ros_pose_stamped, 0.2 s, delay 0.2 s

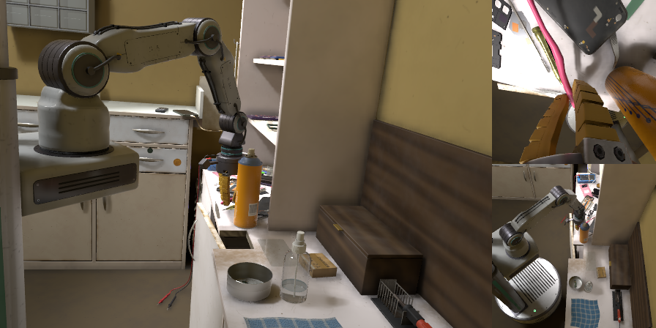R 543 -46 38, 4 0 -100, -21 -98 0, 16. Camera -442 -773 456, 80 55 -24, 58 -81 8
pose: {position: {x: 0.5435, y: -0.0456, z: 0.0380}, orientation: {x: 0.994, y: -0.106, z: 0.019, w: 0.000}}
gripper: {position: 0.0155}

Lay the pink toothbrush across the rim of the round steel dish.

pose: {position: {x: 0.5463, y: -0.0400, z: 0.0537}, orientation: {x: 0.994, y: -0.098, z: 0.040, w: -0.001}}
gripper: {position: 0.0055}
